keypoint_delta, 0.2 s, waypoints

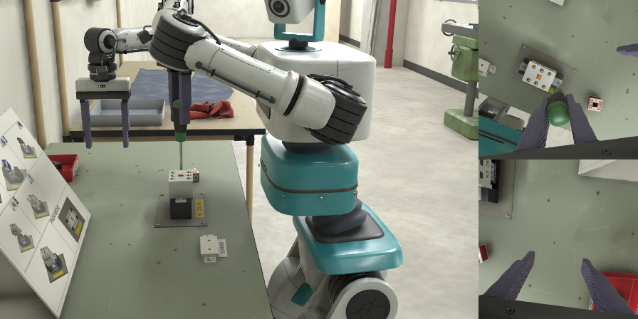R -336 410 1389, 0 100 0, -100 0 -8, 82. L -139 323 1311, 0 100 0, -62 0 79, 29. Base. Camera 538, 0 31 95, 100 -1 0

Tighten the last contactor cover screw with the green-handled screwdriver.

R500500500500501500500501500 L499502498525500501480500502 B500500500
